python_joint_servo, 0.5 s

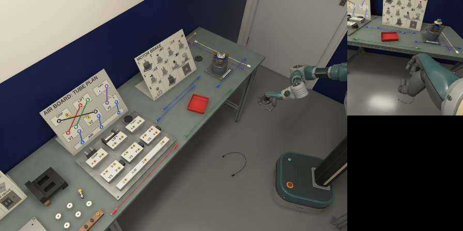R joints 50 27 -62 125 15 -104 112, 506 13 916, 29 40 -87, 81 -58 0, 16, tips 17 25 106, 17 69 108, 7 43 74, -10 40 66, -22 39 60. Torso joints 643. Base. Camera 769 1099 2100, 15 -60 -79, -97 -25 0
arm.servo_j([0.872, 0.470, -1.075, 2.189, 0.268, -1.818, 1.960])
arm.gripper.move(0.016)
arm.move_thumb(0.017, 0.025, 0.106)
arm.move_index(0.017, 0.069, 0.108)
arm.move_middle(0.007, 0.043, 0.074)
arm.move_ring(-0.010, 0.040, 0.066)
arm.move_little(-0.022, 0.039, 0.060)
torso.move(0.643)
base.move(0.000, 0.000, 0.000)

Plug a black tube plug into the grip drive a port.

arm.servo_j([0.870, 0.475, -1.072, 2.190, 0.270, -1.814, 1.959])
arm.move_thumb(0.017, 0.025, 0.107)
arm.move_middle(0.007, 0.044, 0.074)
base.move(-0.019, 0.109, -0.169)
